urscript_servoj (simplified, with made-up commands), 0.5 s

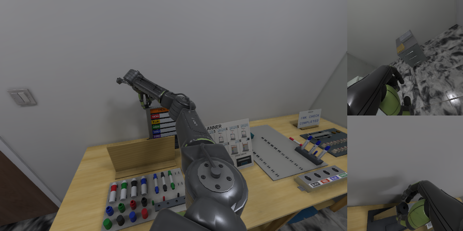R joints 86 63 -65 57 40 -97 70, 499 -657 327, -1 0 -100, 6 -100 0, 34, tips 15 22 125, 24 71 125, 6 72 125, -10 40 65, -22 40 58. L joints 102 71 -86 77 62 -85 52, 521 566 351, -2 -3 -100, -66 -75 4, 19, tips 17 -23 106, 17 -71 108, 6 -44 74, -10 -40 66, -21 -39 60. Torso joints 467. Base. Head -66 31. Camera 60 -82 679, 34 -78 -52, -92 -40 0
right: servoj([1.4988, 1.0998, -1.1318, 1.0002, 0.6920, -1.6914, 1.2237])
right: rq_move(165)
right: set_thumb([0.015, 0.022, 0.125])
right: set_index([0.024, 0.071, 0.125])
right: set_middle([0.006, 0.072, 0.125])
right: set_ring([-0.010, 0.040, 0.065])
right: set_little([-0.022, 0.040, 0.058])
left: servoj([1.7716, 1.2378, -1.4935, 1.3407, 1.0831, -1.4761, 0.9155])
left: rq_move(203)
left: set_thumb([0.017, -0.023, 0.106])
left: set_index([0.017, -0.071, 0.108])
left: set_middle([0.006, -0.044, 0.074])
left: set_ring([-0.010, -0.040, 0.066])
left: set_little([-0.021, -0.039, 0.060])
set_torso([0.467])
set_base([0.000, 0.000, 0.0000])
set_head([-1.1577, 0.5473])

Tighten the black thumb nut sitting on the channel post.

right: servoj([1.4122, 1.3222, -1.0565, 1.1191, 1.1508, -1.2720, 0.3529])
right: set_little([-0.021, 0.039, 0.060])
left: servoj([1.7708, 1.2343, -1.4941, 1.3360, 1.0826, -1.4750, 0.9149])
left: set_middle([0.006, -0.044, 0.073])
left: set_ring([-0.010, -0.041, 0.065])
set_base([0.000, 0.000, 0.0003])
set_head([-1.1553, 0.5475])
